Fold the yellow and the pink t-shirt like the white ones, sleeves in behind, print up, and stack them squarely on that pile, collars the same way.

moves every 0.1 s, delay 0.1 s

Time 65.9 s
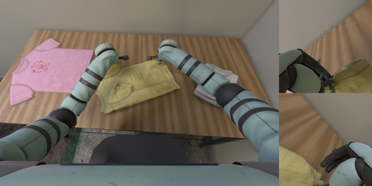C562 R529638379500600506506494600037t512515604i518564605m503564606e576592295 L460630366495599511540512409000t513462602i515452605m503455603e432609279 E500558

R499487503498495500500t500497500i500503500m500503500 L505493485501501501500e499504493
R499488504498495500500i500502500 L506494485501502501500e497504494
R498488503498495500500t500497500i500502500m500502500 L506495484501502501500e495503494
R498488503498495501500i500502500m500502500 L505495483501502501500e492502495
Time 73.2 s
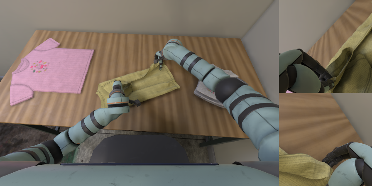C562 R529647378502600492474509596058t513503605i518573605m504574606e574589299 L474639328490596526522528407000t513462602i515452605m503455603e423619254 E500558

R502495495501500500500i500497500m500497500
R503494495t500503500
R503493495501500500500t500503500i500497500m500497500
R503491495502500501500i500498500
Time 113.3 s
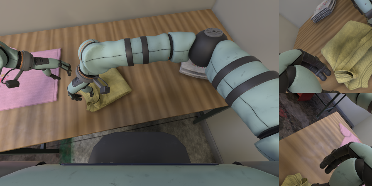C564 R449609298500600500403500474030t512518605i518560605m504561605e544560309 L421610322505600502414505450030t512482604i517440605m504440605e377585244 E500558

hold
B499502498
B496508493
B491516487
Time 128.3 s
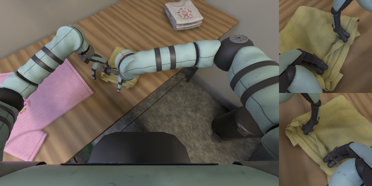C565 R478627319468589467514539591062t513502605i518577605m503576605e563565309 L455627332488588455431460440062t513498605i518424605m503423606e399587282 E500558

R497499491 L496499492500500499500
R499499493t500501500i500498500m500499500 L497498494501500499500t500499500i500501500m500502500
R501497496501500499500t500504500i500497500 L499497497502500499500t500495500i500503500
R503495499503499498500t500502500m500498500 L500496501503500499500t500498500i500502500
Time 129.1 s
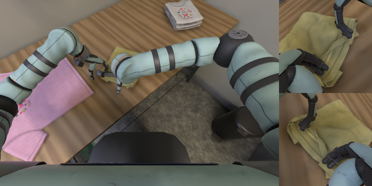C565 R479625317473592472515532593054t513506605i518573605m503574605e561562310 L453625332492592462429468437056t513494605i518426605m503425606e395588277 E500558

R506491503509500494500t500499500i500501500m500499500 L501491507510500496500t500497500i500502500
R506491504508500495500t500500499i500499500m500498500 L501492506509500496500t500493500i500505500m500503499
R506493504508499495500t500499500 L502492506509501496500t500499500i500501500m500501500
R506493504509499494500t500501500i500498500m500498500 L502493506509501496500t500496500i500504500m500503500e504510493
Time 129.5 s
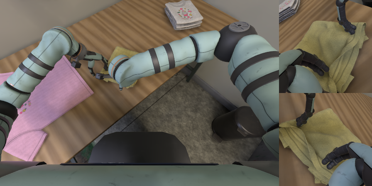C565 R482622320481597484516519597051t513508605i518571605m503572605e559557311 L454621335498597476427482434050t513491605i518430605m503427605e394590274 E500558

R506494504509500494500t500505500i500497500 L502494507510500496500t500502500i500499500
R506494505509500494500t500502500i500498500m500498500 L502494507510500496500t500501500i500501500m500503500
R506494504509499494500t500504500i500498500 L503494506510501496500
R505494503508499495500t500501500m500498500 L502495505509500496500t500499500i500501500m500502500
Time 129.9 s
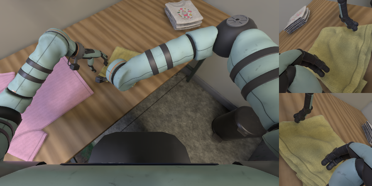C565 R485619323491600499516502599046t513511604i518569605m504570605e556554311 L454619340505600492425498433047t513490605i518431605m504430605e395594271 E500558

R504496502506500496500t500504500i500497500 L501496504506500497500t500496500i500502500
R503497501504500497500t500499500i500499500 L501497502504500498500t500500499i500501500
R502498501 Lt500501500m500501500
Ri500501500 Lt500501500
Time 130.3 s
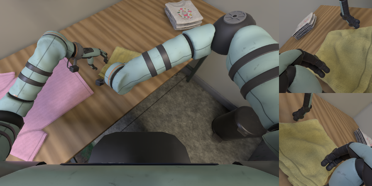C565 R486618325496600507515493599042t513512604i518567605m504568605e554551312 L455618342509600501425507434044t513488604i518433605m504432605e396597268 E500558

hold
hold
R503499502 L504499502
R505500507500499500500 L507500506500499501500
R508502514499498500500 L510501510500498501500
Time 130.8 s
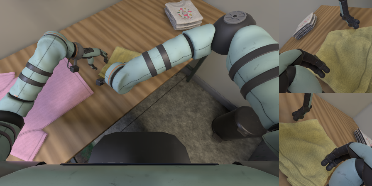C564 R487618325496600507515493599044t513511604i518567605m504568605e554552312 L455618342509600501426507434044t513489604i518433605m504432605e397597269 E500558

R510503519498497500500e514501500 L513503513499497502500
R512504522498496500500e516501500 L515504516499497502500
R512505522499496500500 L515505516500497502500
R512505522499497500500 L515505516500496502500
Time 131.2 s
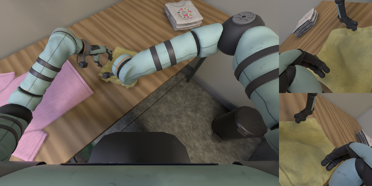C564 R490620333497600504511496599044t513511604i518567605m504568605e560552312 L460620348507600500428504431044t513489604i518433605m504432605e402597274 E500558

R510505520499497501500 L514505514500496502500
R508506515499497501500 L510505510
R506505509 L507506506500499501500
R503505504 L504506503
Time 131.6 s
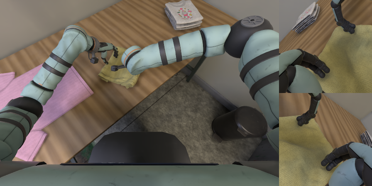C565 R494623342496600502506498600044t513511604i518567605m504568605e565554311 L465623354504600499431502428044t513489604i518433605m504432605e408597279 E500558

R501507500500500500500 L501506500
R500508499 L500507499
R500507499 L500507499
R500505499 L500506499
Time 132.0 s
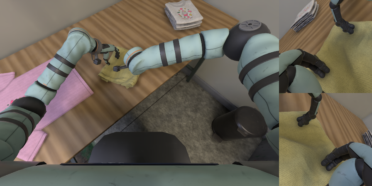C565 R495626343496600502506498600044t513511604i518567605m504568605e565557311 L466626355504600499431502427044t513489604i518433605m504432605e410598280 E500558

R501504499 L501503499
L501501499
hold
hold
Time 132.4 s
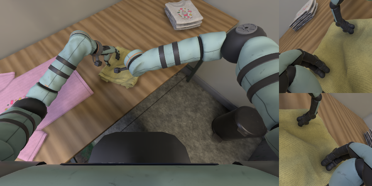C565 R495629343496600502506498600044t513511604i518567605m504568605e565558310 L466629356504600499431502427044t513489604i518433605m504432605e410599279 E500558

hold
hold
R500499499 L501499499
hold
hold
R501500499 L500500499
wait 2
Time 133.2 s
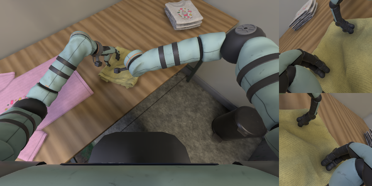C565 R495630343496600502506498600044t513511604i518567605m504568605e565559310 L466630356504600499431502427044t513489604i518433605m504432605e410599279 E500558

hold
L501499499
R500499499
R500500499 L501500499
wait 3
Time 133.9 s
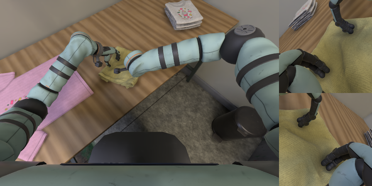C565 R495630343496600502506498600044t513511604i518567605m504568605e564559310 L466630356504600499431502427044t513489604i518433605m504432605e411599279 E500558

R501499499 L500499499
R501500499 L500500499
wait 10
Lm500500499
hold
L501499499
R500501499 L501501499
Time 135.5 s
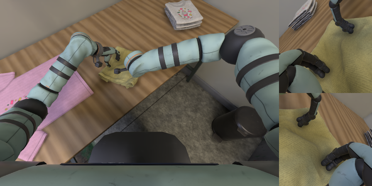C565 R495631343496600502506498600044t513511604i518567605m504568605e564559310 L466631356504600499431502427044t513489604i518433605m504433605e411600279 E500558

R500502499 Lm500500501
R501500499
hold
hold
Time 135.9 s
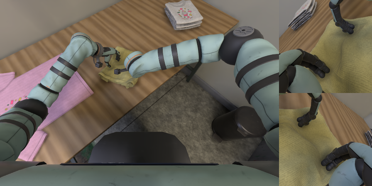C565 R495631343496600502506498600044t513511604i518567605m504568605e564560310 L466631356504600499431502427044t513489604i518433605m504433605e411600278 E500558

L501499499500499500500
R500499499500499500500 L500499498
R500499498500498499500 L500499497500499500500
R501499498 L501499497500498500500
R503499499500498500500 L502499496499498500500i501499500
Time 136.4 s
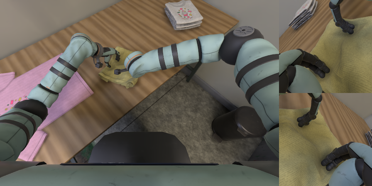C565 R495631343496600502505498600044t513511604i518567605m504568605e564560310 L466631355504600499432502427044t513489604i518433605m504433605e410600278 E500558

R504500499500497500500 L503499495499497500500
R504499498500497500500 L503499495500497500500
R505499498500496500500 L503499494500496500500t500501500
R506499498500495500500 L504499494500495500500
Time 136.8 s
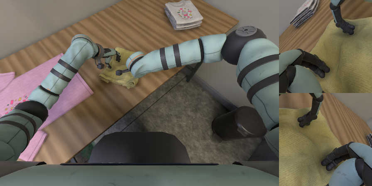C565 R496631343497600502501498600044t513511604i518568605m504568605e566559310 L467631354504600499435502424044t513489604i518432605m504432605e411601277 E500558

R506499498500495500500 L505499493500495500500m500499500
R507500498500495500500t499500500 L505500492500495500500i499500500
R507500498500494500500m500499500 L505499491500495500500
R507499498500494501500 L506499491500494500500i499501500
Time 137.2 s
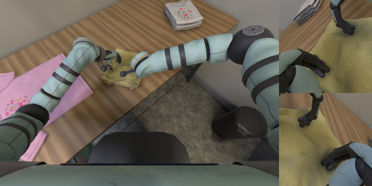C565 R498632343497600502493498600044t513511604i518568605m504568605e570559310 L469632351504600499442502419045t513489604i518432605m504432605e411603275 E500558

R508499498500493501500 L506499491500493501500i500501500
R508500498500493500500 L507499490500493501500m500501499
R509500498500493500500 L507500490500493500500
R509499498500492500500 L507499490500492500500
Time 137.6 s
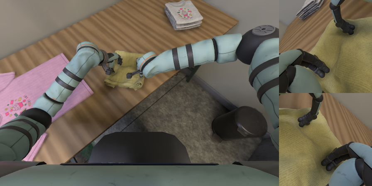C565 R501632342496600501483498598044t513511604i518568605m504567605e575558309 L471632348504600500450502413045t513489604i517432605m503432605e413606272 E500558

R508499498500492500500 L507499489500492500500m500500501
R509500498500492500500 L508500489500492500500
R509500498500491500500 L509499489500492500500
R508499498500492500500 L508499489500492500500
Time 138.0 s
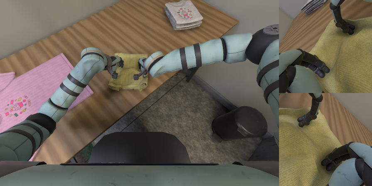C564 R505632342496600501471498596044t513511604i518568605m504567605e580557308 L474632343504600500461502408044t513489604i517432605m503432605e416609269 E500558

R505499498500495500500 L505500493500495500500
hold
hold
Rm499500500 Li501501500
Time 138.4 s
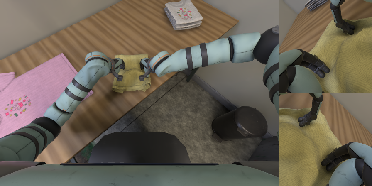C564 R507632341496600501463498593044t513511604i518568605m504567605e583556307 L476632341504600501468502405044t513489604i517432605m503432605e418611267 E500558

L500499499
Rt500499500 Lt500500501
hold
Ri500501500
hold
Rt499499500m501500500
Lt500500499e498497503
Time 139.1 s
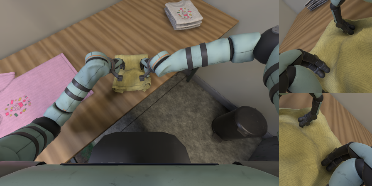C564 R507632341496600501463498593044t513511604i518568605m503568605e583556307 L476632341504600501468502405044t513489605i518433605m503432605e419611267 E500558

Li499500500e485488512
Le473477520
Le471471524
Ri501500500 L500499499e474468524
